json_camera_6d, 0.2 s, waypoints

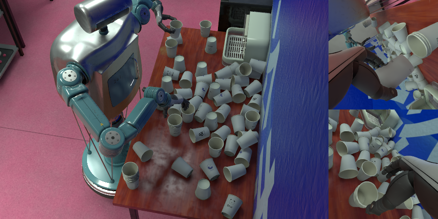R 48 8 1842, 3 62 79, 86 -41 29, 83, tips 15 -3 124, 22 95 125, 4 95 125. L 56 -448 2165, 90 43 5, 34 -79 51, 58, tips 15 -11 125, 21 -84 126, 4 -84 125. Base. Camera 1614, -3 -62 -78
{"right": {"position": [0.048, 0.008, 1.842], "rotation": [-0.503, -0.671, 0.544, 0.864, -0.412, 0.291], "gripper": 0.083, "thumb": [0.015, -0.003, 0.124], "index": [0.022, 0.095, 0.125], "middle": [0.004, 0.095, 0.125]}, "left": {"position": [0.056, -0.448, 2.165], "rotation": [-0.257, 0.448, 0.856, 0.342, -0.786, 0.515], "gripper": 0.058, "thumb": [0.015, -0.011, 0.125], "index": [0.021, -0.084, 0.126], "middle": [0.004, -0.084, 0.125]}, "base": [0.000, 0.000, 0.000]}

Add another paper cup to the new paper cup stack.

{"right": {"position": [0.048, 0.007, 1.842], "rotation": [-0.503, -0.666, 0.551, 0.864, -0.411, 0.292], "gripper": 0.083, "thumb": [0.015, -0.002, 0.124], "index": [0.021, 0.096, 0.125], "middle": [0.004, 0.096, 0.125]}, "left": {"position": [0.035, -0.430, 2.170], "rotation": [-0.156, 0.478, 0.865, 0.332, -0.799, 0.501], "gripper": 0.056, "thumb": [0.015, -0.013, 0.124], "index": [0.021, -0.084, 0.126], "middle": [0.004, -0.084, 0.125]}, "base": [0.000, 0.000, -0.001]}
